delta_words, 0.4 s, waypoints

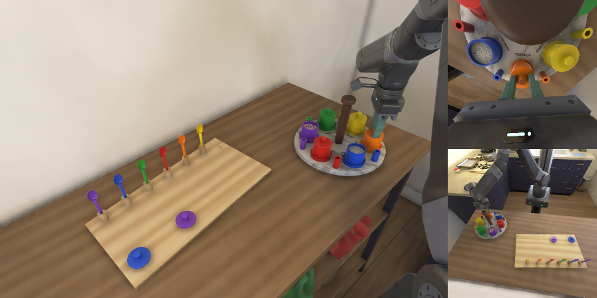R 424 544 706, 0 100 0, 21 0 98, 27. Base. Camera 631, -4 64 77, 100 7 0

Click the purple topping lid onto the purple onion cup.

R left 1 up 8 near 1 open 1 B500500500
